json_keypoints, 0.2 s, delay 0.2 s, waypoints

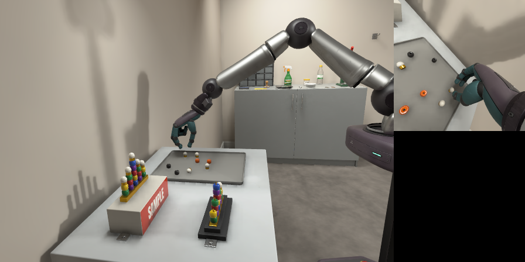R 706 -196 54, 0 0 -100, 100 0 0, 19, tips 15 30 124, 23 64 125, 6 64 125, -10 40 66, -22 39 59. Base. Camera 691 768 365, -3 -96 -26, -100 5 -5
{"arm": {"points": [705.4, -196.4, 174.1, 686.4, -196.3, 54.0, 725.5, -196.2, 54.2], "thumb": [15.1, 29.6, 124.0], "index": [23.5, 63.5, 125.2], "middle": [6.2, 64.0, 125.1], "ring": [-9.7, 40.4, 66.0], "little": [-21.7, 39.2, 59.3]}, "base": [0.0, 0.0, 0.000]}

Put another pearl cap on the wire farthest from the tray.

{"arm": {"points": [705.1, -195.7, 149.8, 685.8, -195.7, 29.7, 725.8, -195.6, 29.9], "thumb": [15.1, 29.5, 124.0], "index": [23.4, 63.6, 125.2], "middle": [6.7, 63.8, 125.4], "ring": [-9.7, 40.6, 66.0], "little": [-21.2, 39.2, 58.9]}, "base": [0.4, 0.3, 0.000]}
